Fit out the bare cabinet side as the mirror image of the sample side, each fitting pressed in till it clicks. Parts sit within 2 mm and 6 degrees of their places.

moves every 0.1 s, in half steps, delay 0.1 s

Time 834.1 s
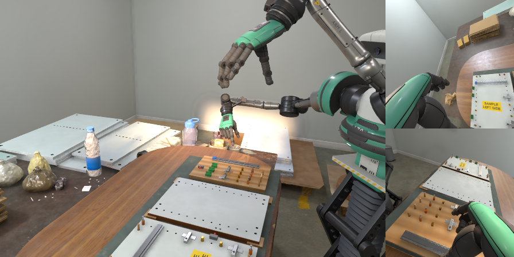C519 R558635595538592486464500407072t515488623i515606624m506544575r490540566l479539560e624594603 L532529419500600500597500524096t515512623i521394624m504394625r487393622l472396602e616538406

hold
hold
R500502500t500505501i500496501
R500506500t500510502i500490502e504496500
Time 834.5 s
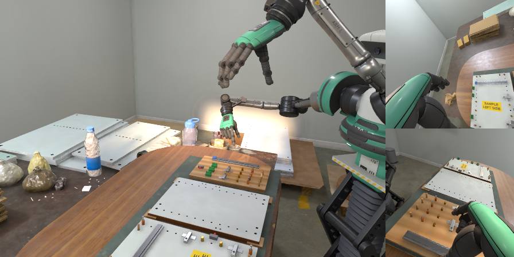C519 R558636595538591486465500406070t515489623i515604624m506544575r490540566l479539560e624594603 L532529419500600500597500524096t515512623i521394624m504394625r487393622l472396602e616538406

R500512500t500511501i500488501e502494502
R502518500t500511500i500487496e506494503
R502526500t500510494i500489491e504502498
R500532500t500511488i500488484e501508494
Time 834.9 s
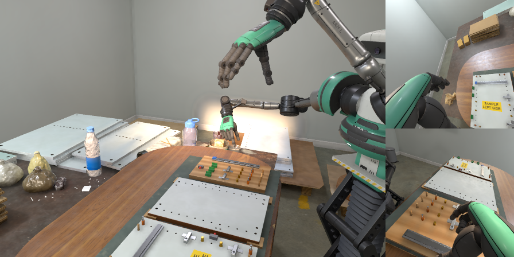C519 R559639595538591486465500406046t515504624i516586621m506544575r490540566l479539560e625593603 L532530419500600500597500524096t515512623i521394624m504394625r487393622l472396602e616538406

R500540498t501512483i501489486
R500544498t501510487i501491492
R500550498t500506493i500497498
R500554498t500503498i500497500
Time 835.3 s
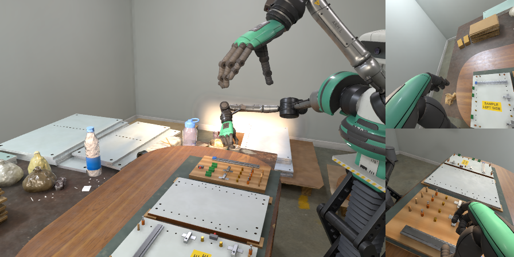C519 R558647595538591486465500406028t517517608i516575608m506544575r490540566l479539560e624595602 L532529419500600500597500524096t515512623i521394624m504394625r487393622l472396602e616538406

R500554498i500499499
R500550500t500506499i501494498m500500498r500500499l500501499
R502542500t500502500i500499500m500500499r500500499
R502536500t500504499i500496499l500500499
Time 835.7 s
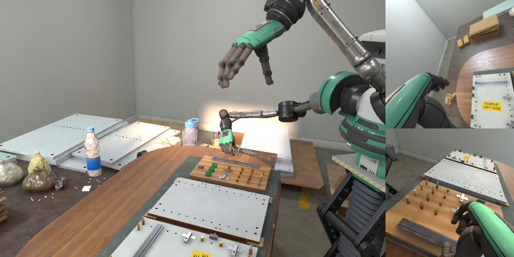C519 R558658595538591485465500407021t516521606i517571607m506544573r490540566l479539559e621600598 L532529419499600500597500524096t515512623i521394624m504394625r487393622l472396602e616538406

R500528500t500499500i499502501m500500501r500500501l500500501
R500522498
R500514498
R500510500i500501500
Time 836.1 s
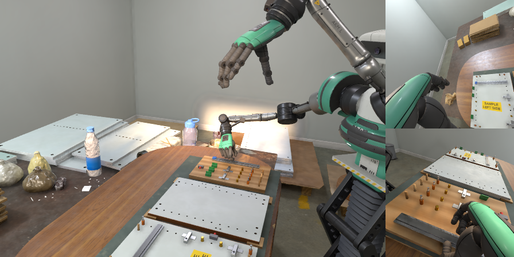C519 R558663595538591485465500407022t516521606i517572608m506544574r490540566l479539560e620601596 L532529419499600500597500524096t515512623i521394624m504394625r487393622l472396602e616538406

hold
hold
hold
R498506502502500502500
R496512504502500504500
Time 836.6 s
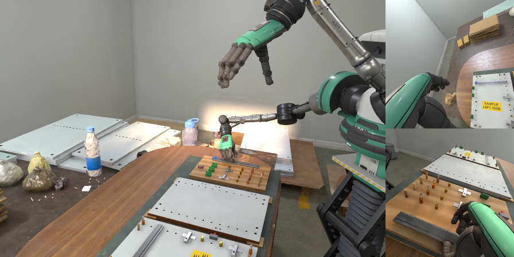C519 R558664595538591486464500407022t516521606i517573608m506544574r490540566l479539560e619602595 L532529419500600500597500524096t515512623i521394624m504394625r487393622l472396602e616538406

R496518504
R498520502
R500518500
R500512500
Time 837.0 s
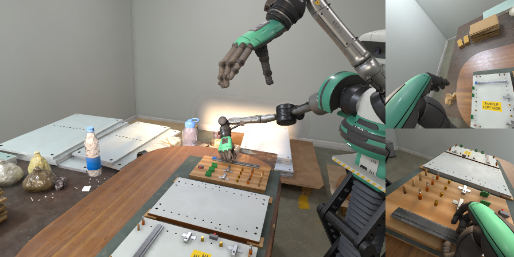C519 R557668595537592486464500407023t516521606i517573608m506544574r490540566l479539560e617602594 L532529419499600500597500524096t515512623i521394624m504394625r487393622l472396602e616538406

hold
hold
hold
Rt501505500i501495500
hold
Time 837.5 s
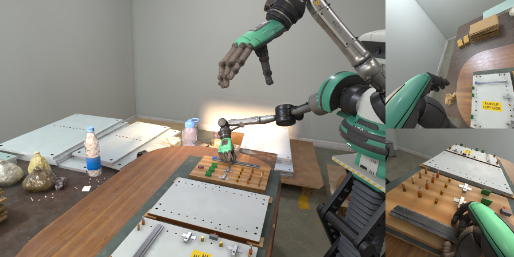C519 R557669595536592486464500407022t516521606i517573608m506544574r490540566l479539560e617603593 L532529419499600500597500524096t515512623i521394624m504394625r487393622l472396602e616538406

Ri501495500
Rt500502500i500495500
Ri500495500
Rt500502500i500495500
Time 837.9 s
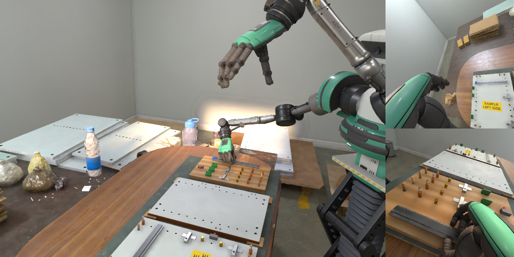C519 R557669595536592486464500407014t517526606i518566608m506544574r490540566l479539560e617603593 L532529419500600500597500524096t515512623i521394624m504394625r487393622l472396602e616538406

Rt500503500i500501500
Rt500501500i500499500
Rt500503499i501495498m500500499r500500499l500500499
Rt501506497i502491496m500500497r500500497l500500497
Rt501509496i502489495l501500497
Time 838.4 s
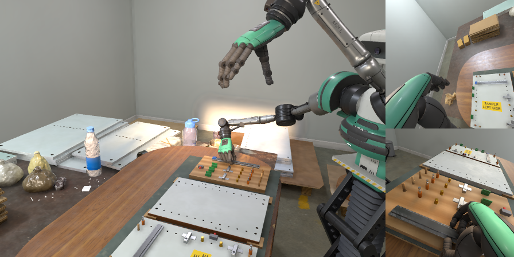C519 R557669596536592486464500407012t517527607i518565608m506544573r490540565l478539559e617603593 L532529419500600500597500524096t515512623i521394624m504394625r487393622l472396602e616538406

Rm500500497r500500497
Rt501510496i502488495m500500497r500500497l501501498
Rm500500497r500500497l501500498
Rm500500497r500500497l500500498
Rm500500497r500500497l500500498
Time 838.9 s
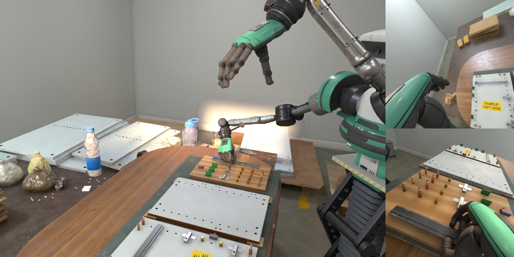C519 R557669595536592486464500407012t518527607i518564609m506544569r490540561l479540555e617603593 L532529418500600500597500524096t515512623i521394624m504394625r487393622l472396602e616538406

hold
Rt500510495i501488494m500500497r500501497l500501498
R500498500
R500496500
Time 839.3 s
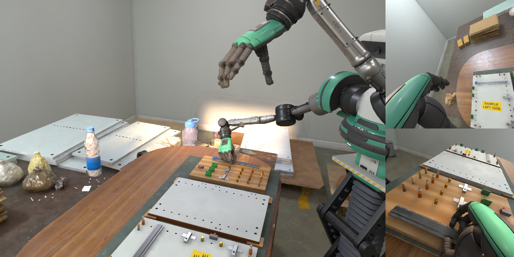C519 R557669595536592486464500407012t517527607i518565609m506544565r490541558l479541553e617603593 L532529418499600500597500524096t515512623i521394624m504394625r487393622l472396602e616538406

R500490500m500501498r499501499l500501498
R500484500
R502478502
R502474502r500501499
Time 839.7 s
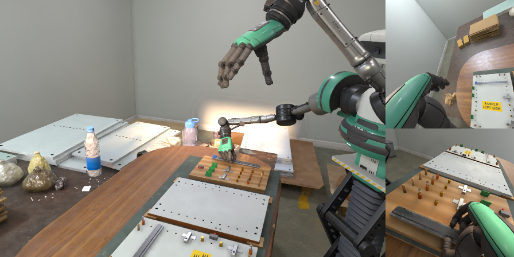C519 R557667595536592486465500407012t517527607i517564609m506545563r490542557l478542551e618602594 L532530419500600500597500524096t515512623i521394624m504394625r487393622l472396602e616538406

R500468500
R498462498498502500500
R494446497500506500500
R491434491500514500500
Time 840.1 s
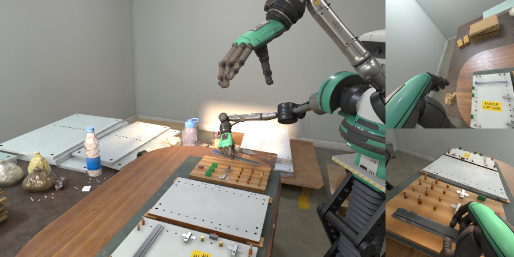C519 R557659595536592485463500407012t518527607i517564609m506545563r490542556l478542551e621600598 L532529419500600500597500524096t515512623i521394624m504394625r487393622l472396602e616538406

R473436469500524500500
R455452445498534500500e517496510
R443470430498540500500
R439480425500542500500
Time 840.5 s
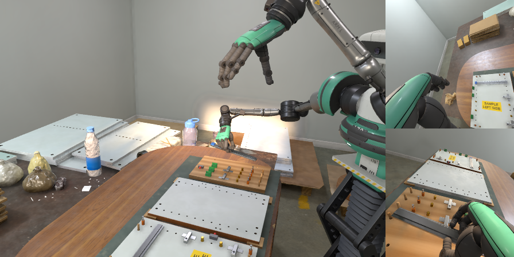C519 R551649587533592479448500415012t518527607i517564609m506545563r490542556l478542551e624599600 L532529419499600500597500524096t515512623i521394624m504394625r487393622l472396602e616538406

R439484425500542502500
R439484425498542502500
R439486425498542502500
R440488423500542502500
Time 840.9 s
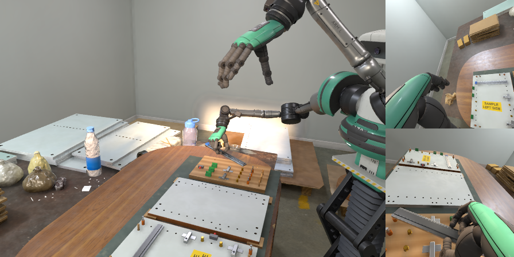C519 R539646572526592470426499433012t518527607i517564609m506545563r490542556l478542551e625602599 L532530419500600500597500524096t515512623i521394624m504394625r487393622l472396602e616538406

R440490423500542502500
R438492423500542502500
R438498423500542502500
R440500423500542502500
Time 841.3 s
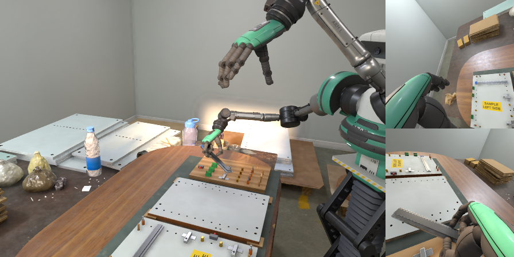C519 R525644555515592463408499460012t518527607i517564609m506545563r490542556l478542551e622606594 L532529419500600500597500524096t515512623i521394624m504394625r487393622l472396602e616538406

R440504421500542502500
R440506421500542502500
R440508421500540502500
R440510419500540502500
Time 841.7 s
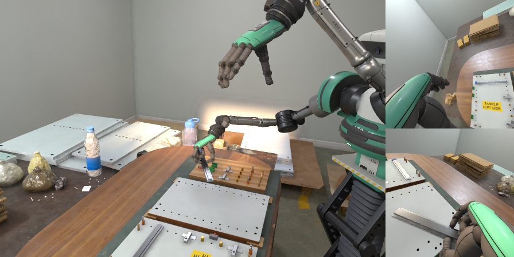C519 R513646539504591459401499487012t518527607i517564609m506545563r490542556l478542551e616610586 L532529419499600500597500524096t515512623i521394624m504394625r487393622l472396602e616538406

R440512419500542502500
R440514419502542500500
R442516420502542500500
R446522422502540502500
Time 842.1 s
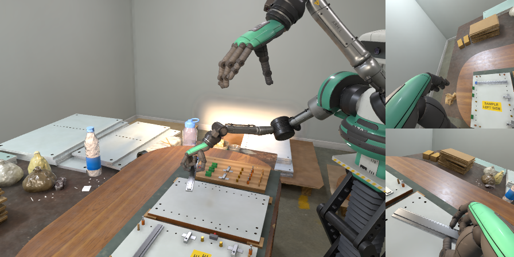C519 R500649524493591459401499516012t518527607i517564609m506545563r490542556l478542551e607614571 L532529419500600500597500524096t515512623i521394624m504394625r487393622l472396602e616538406

R456540437502536502500
R470552457502528502500
R486552478502516500500
R497538494
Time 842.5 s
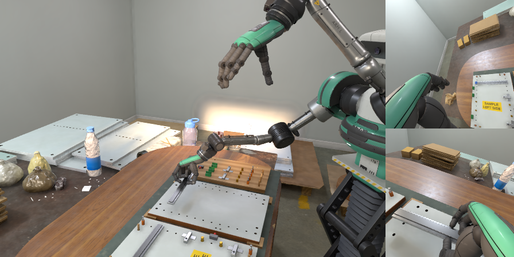C519 R493657515485591461406499534012t518527607i517564609m506545563r490542556l478542551e603616559 L532530418500600500597500524096t515512623i521394624m504394625r487393622l472396602e616538406

R500520502
R502508500
hold
Rt499510495r500501500
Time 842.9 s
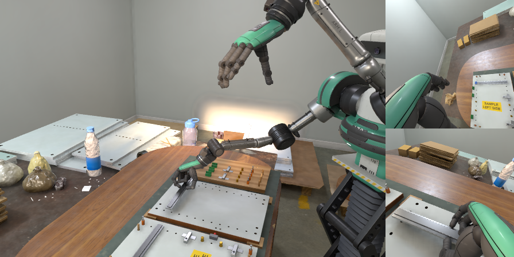C519 R493661515484591462406499535012t518527607i517564609m506545563r490542556l478542551e603617556 L532529419500600500597500524096t515512623i521394624m504394625r487393622l472396602e616538406

hold
R500500500
R502504502500498500500
R502508502500496502500
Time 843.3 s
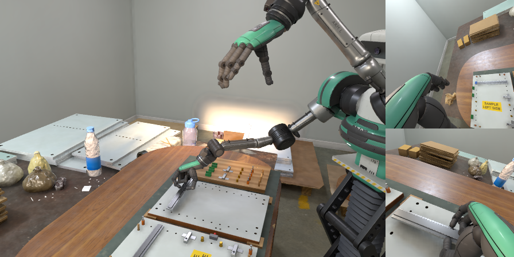C519 R493661515484591462406499535012t517527607i517564609m506545563r490543556l478542551e603617556 L532530418500600500597500524096t515512623i521394624m504394625r487393622l472396602e616538406

R502510502500496502500
R500506500500496500500
hold
hold
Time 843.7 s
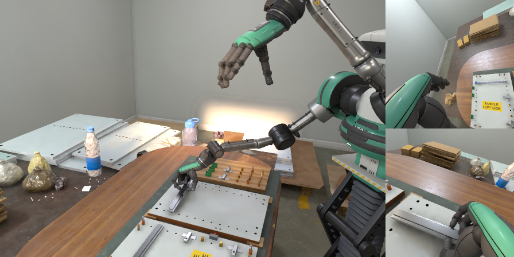C519 R493663515485591461406498533012t517527607i517564609m506545563r490543556l478542551e604617557 L532529419500600500597500524096t515512623i521394624m504394625r487393622l472396602e616538406

hold
R502498500
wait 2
R502500500498502498500
R502502500498504498500
hold
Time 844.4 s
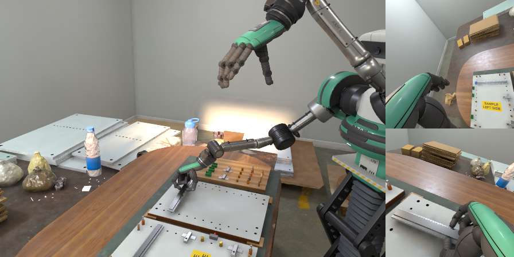C519 R493663515485591461406499533012t517527607i517564609m506545563r490543556l478542551e603617557 L532529419500600500597500524096t515512623i521394624m504394625r487393622l472396602e616538406

R500504500
R500506500
R502508500
R502508500
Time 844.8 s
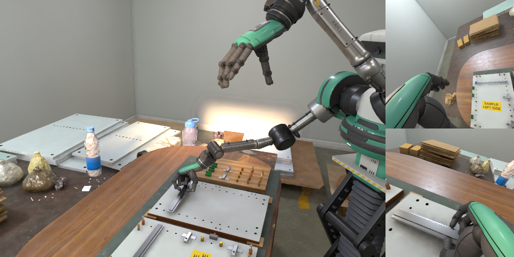C519 R493664515485591461406500534012t517527607i517564609m506545563r490543556l478542551e603617556 L532530418500600500597500524096t515512623i521394624m504394625r487393622l472396602e616538406

R502510500
R500510500
R500508500
R500504500
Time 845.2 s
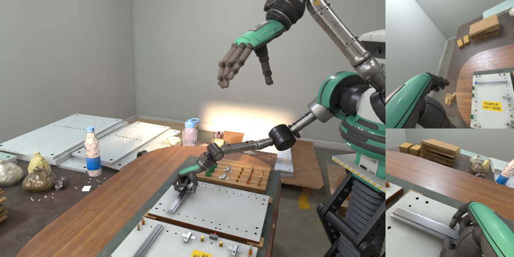C519 R493666515485591461406500534012t517527607i517564609m506545563r490543556l478542551e604617555 L532529419500600500597500524096t515512623i521394624m504394625r487393622l472396602e616538406

hold
hold
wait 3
R502498498
hold
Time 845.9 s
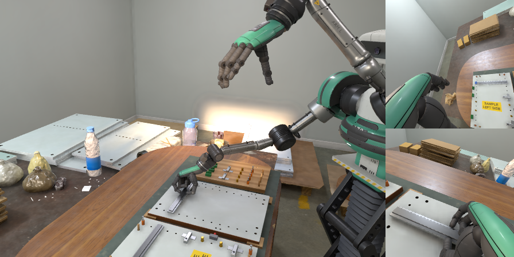C519 R493667515485591461406500534012t517527607i517564609m506545563r490543556l478542551e604618555 L532529419500600500597500524096t515512623i521394624m504394625r487393622l472396602e616538406

hold
R500498498
hold
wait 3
R498500500
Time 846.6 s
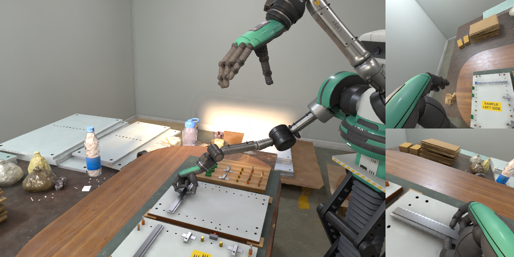C519 R494667515485591461406500534012t517527607i517564609m506545563r490543556l478542551e604618555 L532529419500600500597500524096t515512623i521394624m504394625r487393622l472396602e616538406

R498502500
R500504498
R502504498
R502504498
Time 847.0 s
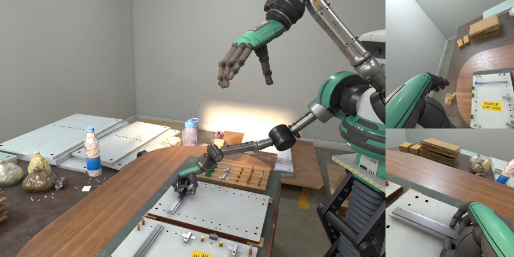C519 R493668515485591461406500534012t517527607i517564609m506545563r490543556l478542551e604618555 L532529419500600500597500524096t515512623i521394624m504394625r487393622l472396602e616538406

hold
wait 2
Rt499505497i501494497
Rt499500500i500499500
Rt500499500i500501500
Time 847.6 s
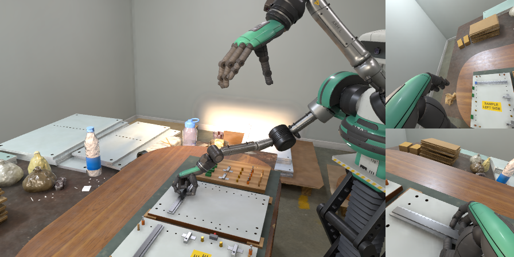C519 R493668515485591461406500534012t517527607i517565609m506545563r490543556l478542551e604618555 L532529419500600500597500524096t515512623i521394624m504394625r487393622l472396602e616538406

Rt500498500i500502500
Rt500497500i500503500
Rt500495500i499506500m500499503r500499502l500499501
Rt500495499i499507499m500499507r500500504l501497503
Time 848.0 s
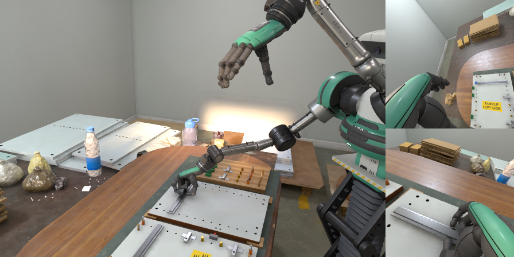C519 R494668515485591461406500534016t517525607i517567609m506545563r490543556l478542551e604618555 L532529418500600500597500524096t515512623i521394624m504394625r487393622l472396602e616538406

Rm500498507r500499505l501498505
Ri500502499m500500506r500499503
R500500500m500500505r500497504l500500502
R500494500r500498503l500500503
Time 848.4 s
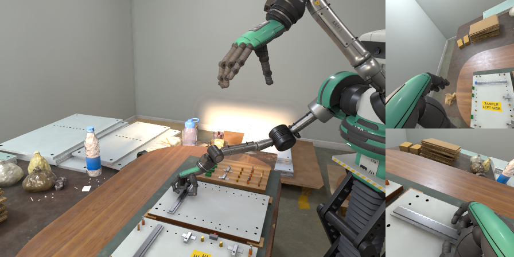C519 R494668515485591461406500534022t517521606i517573608m506543571r490542561l479539555e604618555 L532529419500600500597500524096t515512623i521394624m504394625r487393622l472396602e616538406

R500482500r500499503
R502478496508500497500m500500501r500500502l500500503
R509486491523500490500r500500502
R514492485533502487500
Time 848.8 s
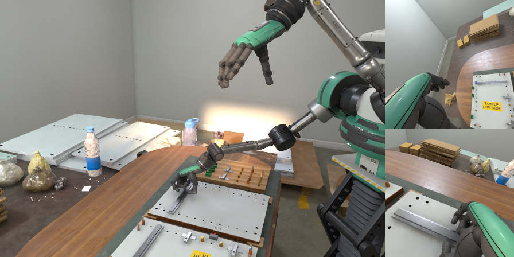C519 R494666515486592463406500534022t517521606i517573608m506543574r490540565l478539558e603617555 L532529419500600500597500524096t515512623i521394624m504394625r487393622l472396602e616538406

R516494486540502486500
R516496486540502486500
R514496485540502486500
R511500489531502489500
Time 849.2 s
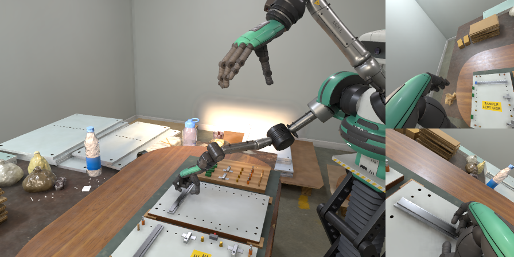C519 R497665513494599487406500535022t517521606i517573608m506543574r490540566l478539559e599615549 L532529418500600500597500524096t515512623i521394624m504394625r487393622l472396602e616538406

R507504493
R504510498
R502514502
R502518502
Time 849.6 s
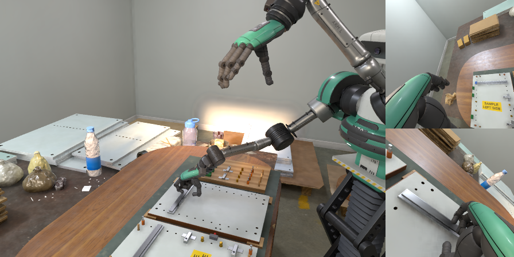C519 R499666512499600500407499536022t517521606i517573608m506543574r490540566l478539559e597613544 L532530418500600500597500524096t515512623i521394624m504394625r487393622l472396602e616538406

R502520502
R504524502
R506530503
R506534503i500502503
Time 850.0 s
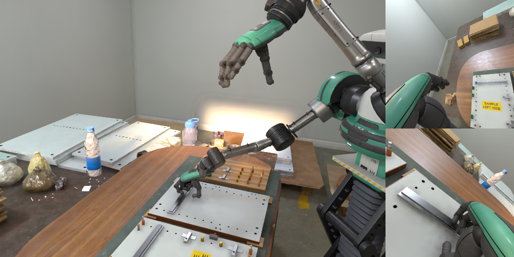C519 R498668512498600500407498536022t517521606i517572605m506543574r490540566l478539559e597613544 L532529419499600500597501524096t515512623i521394624m504394625r487393622l472396602e616538406

R506536503i499502504
R508536501i499502506
R508536501i499503507
hold
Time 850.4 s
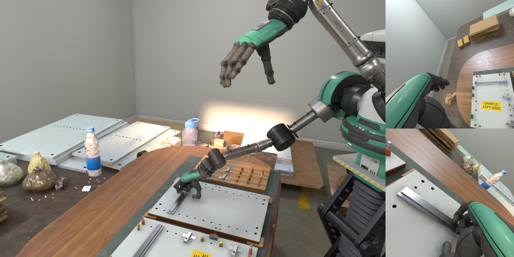C519 R498669512496600500407496536022t517521606i517572603m506543574r490540566l478539559e598613544 L533529419499600500597501524096t515512623i521394624m504394625r487393622l472396602e616538406

Ri499503508
Ri498504509
R508534501i498505509
R506522501e496494502
R502510500i498506508
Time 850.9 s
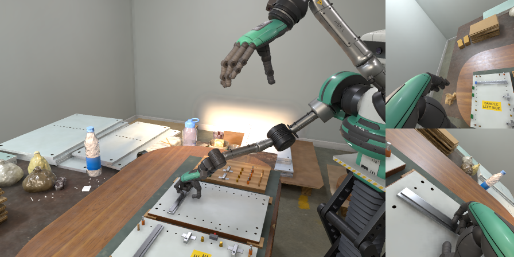C519 R498668512495600500407496536022t517521606i517572606m506543574r490540566l478539559e597613545 L533529419499600500597501524096t515512623i521394624m504394625r487393622l472396602e616538406

R500502502
R498496502
R498496502
R498492502t500503500i500496500
